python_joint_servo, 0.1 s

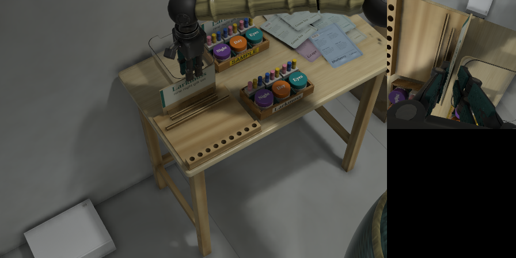R joints 110 -1 68 67 -62 -79 -39, 816 226 147, 0 0 -100, 98 18 0, 19. Torso joints 441. Camera -190 521 1324, 56 -16 -81, -35 -93 -6
arm.servo_j([1.921, -0.022, 1.191, 1.169, -1.086, -1.377, -0.674])
arm.gripper.move(0.019)
torso.move(0.441)

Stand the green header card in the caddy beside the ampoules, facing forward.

arm.servo_j([1.903, -0.022, 1.181, 1.177, -1.099, -1.357, -0.667])
